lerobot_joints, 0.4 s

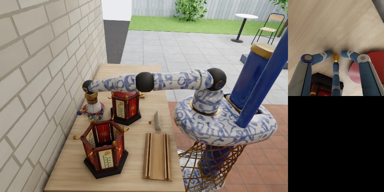R joints -5 86 -54 46 59 68 50, 669 -150 17, -1 -1 -100, 11 -99 1, 34, tips 0 -25 147, 21 12 146, -22 13 147. Torso joints 590. Base. Camera 523 616 765, -16 -79 -60, -99 16 4
{"j1.pos": -4.8, "j2.pos": 86.0, "j3.pos": -54.0, "j4.pos": 45.9, "j5.pos": 59.4, "j6.pos": 68.0, "j7.pos": 50.2, "grip.pos": 24, "thumb_x.pos": 0.0, "thumb_y.pos": -24.9, "thumb_z.pos": 146.9, "index_x.pos": 21.4, "index_y.pos": 12.2, "index_z.pos": 146.5, "middle_x.pos": -21.7, "middle_y.pos": 12.6, "middle_z.pos": 147.1, "t1.pos": 590.4, "forward.pos": 0.0, "left.pos": 0.0, "turn_left.pos": 0.0}

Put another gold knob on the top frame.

{"j1.pos": -4.8, "j2.pos": 85.9, "j3.pos": -54.0, "j4.pos": 46.0, "j5.pos": 59.5, "j6.pos": 68.0, "j7.pos": 50.2, "grip.pos": 16, "thumb_x.pos": 0.0, "thumb_y.pos": -18.9, "thumb_z.pos": 145.9, "index_x.pos": 17.4, "index_y.pos": 10.2, "index_z.pos": 146.5, "middle_x.pos": -16.7, "middle_y.pos": 9.6, "middle_z.pos": 146.1, "t1.pos": 590.4, "forward.pos": 0.0, "left.pos": -0.1, "turn_left.pos": 0.0}
